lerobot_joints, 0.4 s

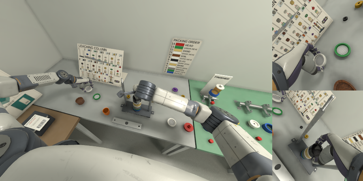R joints 57 10 -76 109 27 -90 62, 459 103 153, 0 0 -100, 92 40 0, 56, tips 15 11 125, 24 82 126, 6 82 125, -10 42 56, -22 42 51. L joints 75 76 -110 75 132 -26 -54, 521 530 44, 0 0 -100, -92 39 0, 47, tips 15 -13 124, 25 -75 126, 6 -75 125, -10 -41 57, -22 -41 52. Torso joints 728. Base. Head 15 51. Camera 123 20 654, 61 16 -78, 26 -97 0
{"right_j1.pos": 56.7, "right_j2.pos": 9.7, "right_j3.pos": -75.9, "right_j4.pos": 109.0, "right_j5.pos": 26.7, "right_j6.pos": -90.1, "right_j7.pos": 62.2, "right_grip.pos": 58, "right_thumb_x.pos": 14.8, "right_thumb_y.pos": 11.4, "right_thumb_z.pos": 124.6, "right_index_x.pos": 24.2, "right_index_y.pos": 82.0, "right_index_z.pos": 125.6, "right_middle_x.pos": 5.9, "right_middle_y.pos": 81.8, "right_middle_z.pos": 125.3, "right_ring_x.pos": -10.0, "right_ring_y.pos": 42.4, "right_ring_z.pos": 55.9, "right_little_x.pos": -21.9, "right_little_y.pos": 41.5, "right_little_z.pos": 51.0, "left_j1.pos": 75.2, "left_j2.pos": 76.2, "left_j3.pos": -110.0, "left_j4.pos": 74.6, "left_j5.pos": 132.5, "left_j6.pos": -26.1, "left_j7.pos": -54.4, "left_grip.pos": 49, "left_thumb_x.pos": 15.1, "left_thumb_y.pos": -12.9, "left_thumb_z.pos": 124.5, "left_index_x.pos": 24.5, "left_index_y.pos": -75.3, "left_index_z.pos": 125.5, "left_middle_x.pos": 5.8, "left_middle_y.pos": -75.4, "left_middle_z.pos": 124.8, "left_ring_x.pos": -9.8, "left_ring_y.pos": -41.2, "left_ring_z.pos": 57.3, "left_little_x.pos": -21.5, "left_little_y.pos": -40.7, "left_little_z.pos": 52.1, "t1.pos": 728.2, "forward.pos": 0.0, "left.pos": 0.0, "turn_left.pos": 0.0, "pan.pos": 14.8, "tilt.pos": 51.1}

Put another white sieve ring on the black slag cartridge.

{"right_j1.pos": 57.8, "right_j2.pos": 9.3, "right_j3.pos": -74.5, "right_j4.pos": 111.7, "right_j5.pos": 28.2, "right_j6.pos": -93.7, "right_j7.pos": 62.8, "right_grip.pos": 81, "right_thumb_x.pos": 14.8, "right_thumb_y.pos": -0.1, "right_thumb_z.pos": 124.6, "right_index_x.pos": 24.2, "right_index_y.pos": 92.9, "right_index_z.pos": 125.7, "right_middle_x.pos": 6.0, "right_middle_y.pos": 92.6, "right_middle_z.pos": 125.4, "right_ring_x.pos": -10.0, "right_ring_y.pos": 40.1, "right_ring_z.pos": 62.2, "right_little_x.pos": -20.9, "right_little_y.pos": 39.3, "right_little_z.pos": 56.2, "left_j1.pos": 91.3, "left_j2.pos": 76.7, "left_j3.pos": -117.6, "left_j4.pos": 90.3, "left_j5.pos": 102.5, "left_j6.pos": -27.7, "left_j7.pos": -18.3, "left_grip.pos": 34, "left_thumb_x.pos": 18.0, "left_thumb_y.pos": -49.8, "left_thumb_z.pos": 114.5, "left_index_x.pos": 22.1, "left_index_y.pos": -55.7, "left_index_z.pos": 120.7, "left_middle_x.pos": 5.7, "left_middle_y.pos": -56.8, "left_middle_z.pos": 118.9, "left_ring_x.pos": -10.3, "left_ring_y.pos": -42.5, "left_ring_z.pos": 56.0, "left_little_x.pos": -21.2, "left_little_y.pos": -40.7, "left_little_z.pos": 51.9, "t1.pos": 728.5, "forward.pos": 0.0, "left.pos": -0.2, "turn_left.pos": 0.0, "pan.pos": 14.8, "tilt.pos": 51.1}
